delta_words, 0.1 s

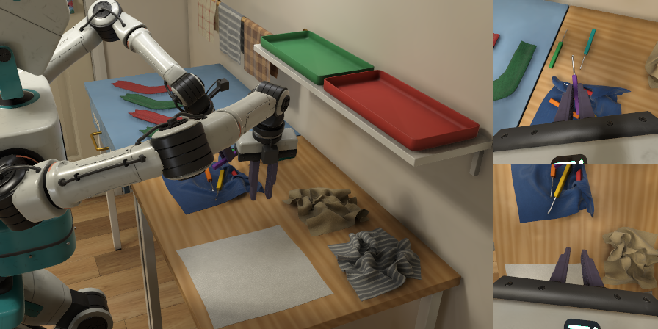R 35 701 1088, -6 98 16, 97 2 23, 25. L -50 714 1294, 32 87 38, 76 0 -65, 11. Base. Camera 1554, 0 50 87, 100 0 0

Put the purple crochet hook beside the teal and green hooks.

L right 20 down 2 away 22 tipnear 1 cw 6 tipleft 1 close 3 B500500500
